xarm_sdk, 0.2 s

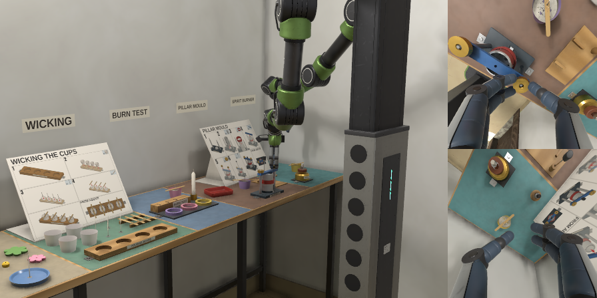R 629 -430 1031, 0 0 -100, 65 76 0, 27, tips 0 -23 146, 12 22 146, -12 22 147. L 438 -124 926, 0 0 -100, 56 -83 0, 18, tips 0 18 146, 12 -18 147, -12 -17 147. Base. Camera -984 1656 1426, 69 -70 -19, -72 -70 0
right.set_servo_cartesian([628.5, -430.5, 1030.8, -180.0, -0.1, 139.2])
right.set_gripper_position(182)
right.move_thumb(0.0, -22.5, 145.7)
right.move_index(11.5, 21.6, 146.4)
right.move_middle(-11.5, 21.7, 146.8)
left.set_servo_cartesian([437.6, -124.2, 926.3, -179.9, 0.1, 33.7])
left.set_gripper_position(122)
left.move_thumb(0.0, 17.8, 145.5)
left.move_index(11.5, -17.5, 146.7)
left.move_middle(-11.5, -17.3, 146.6)
base.move(0.0, 0.0, 0.0)

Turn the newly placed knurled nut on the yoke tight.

right.set_servo_cartesian([628.5, -430.3, 1031.0, -180.0, -0.1, 139.2])
right.set_gripper_position(183)
right.move_thumb(0.0, -22.6, 145.8)
right.move_index(11.5, 21.8, 146.4)
right.move_middle(-11.5, 21.3, 146.7)
left.set_servo_cartesian([437.3, -123.9, 925.5, -179.8, 0.2, 23.7])
left.set_gripper_position(21)
left.move_thumb(0.0, 6.3, 141.0)
left.move_index(11.5, -9.3, 144.1)
left.move_middle(-11.5, -9.7, 144.2)
base.move(0.0, 0.1, 0.0)
